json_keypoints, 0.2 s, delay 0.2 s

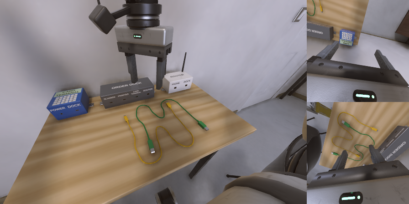R 359 -106 201, 0 0 -100, 73 68 0, 66. L 497 255 353, 0 0 -100, 0 100 0, 110. Base. Head -22 40. Camera 119 -31 337, 71 -28 -64, -37 -93 0
{"right": {"points": [358.3, -105.9, 320.7, 327.2, -135.5, 200.7, 390.1, -77.1, 200.7]}, "left": {"points": [496.5, 254.6, 472.8, 496.8, 319.6, 352.7, 496.8, 189.6, 352.8]}, "base": [0.0, 0.0, 0.000], "head": [-0.380, 0.700]}

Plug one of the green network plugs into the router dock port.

{"right": {"points": [340.9, -101.8, 290.9, 306.0, -111.7, 171.0, 376.0, -93.0, 170.9]}, "left": {"points": [496.3, 254.8, 472.9, 496.6, 319.7, 352.8, 496.6, 189.7, 353.0]}}
